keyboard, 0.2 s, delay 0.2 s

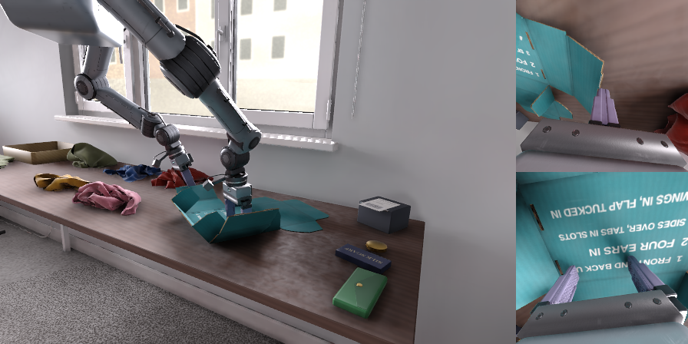R -48 371 899, 7 100 4, -54 0 84, 90. L -248 329 1151, 40 91 3, -47 18 86, 0. Base. Camera 387, 1 23 97, 100 -4 0

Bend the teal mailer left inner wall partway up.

L> d7 r18 s12 k3 l1
